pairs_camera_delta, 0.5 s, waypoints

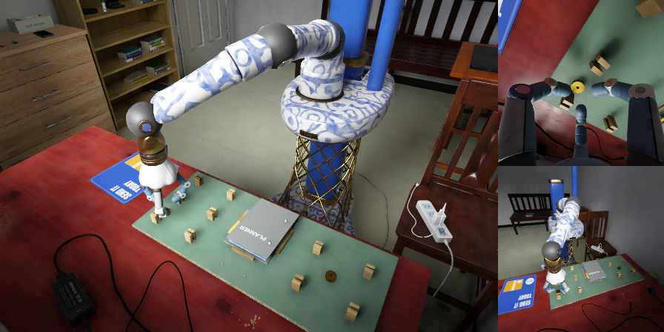R -213 102 822, 2 79 61, 90 25 -36, 34, tips 0 -25 133, 21 12 133, -22 13 132. Base. Camera 1377, -2 -79 -61

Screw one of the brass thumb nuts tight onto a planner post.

position x=-5 y=+6 z=+3 rotation rx=+0.1 ry=-1.9 rz=-0.9 thumb thumb_x=+0 thumb_y=-1 thumb_z=+0 index index_x=+0 index_y=+0 index_z=+0 middle middle_x=+0 middle_y=+0 middle_z=+0
